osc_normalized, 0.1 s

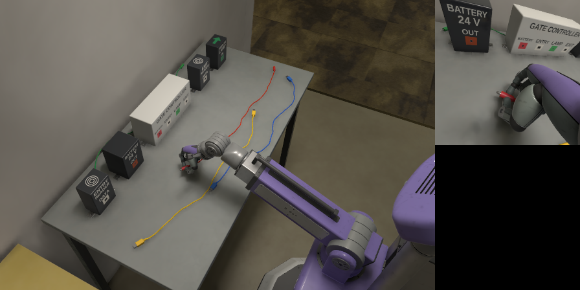R 666 -7 32, 11 34 -93, 85 -51 -9, 0, tips 18 37 104, 19 57 104, 7 32 70, -8 29 63, -17 31 56. Base. Camera 151 673 1156, 32 -57 -76, -87 -49 0

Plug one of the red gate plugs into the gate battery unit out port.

[0.047, 0.031, 0.004, 0.000, -0.001, -0.113, 1.00, 0.003, 0.007, -0.004, 0.000, 0.000, 0.000, 0.000, 0.000, 0.000, 0.000, 0.000, 0.000, 0.000, 0.000, 0.000, 0.000, 0.000, 0.000]
